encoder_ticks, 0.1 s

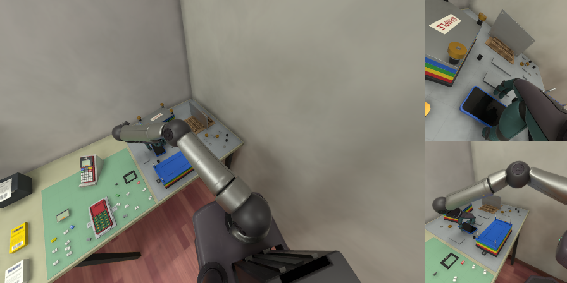R joints -28 77 37 43 112 -93 -48, 604 318 880, 0 0 -100, 29 -96 0, 70, tips 14 4 124, 24 89 126, 6 89 125, -10 40 66, -21 40 59. Torso joints 721. Base. Camera 15 135 1598, 58 -17 -80, -28 -96 0
1735,2922,2473,2538,3320,992,1500,70,14,4,124,24,89,126,6,89,125,-10,40,66,-21,40,59,721,0,0,2048

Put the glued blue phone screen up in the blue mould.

1733,2931,2472,2534,3318,997,1503,70,15,4,124,24,90,126,6,89,125,-10,40,66,-21,40,59,721,0,0,2048
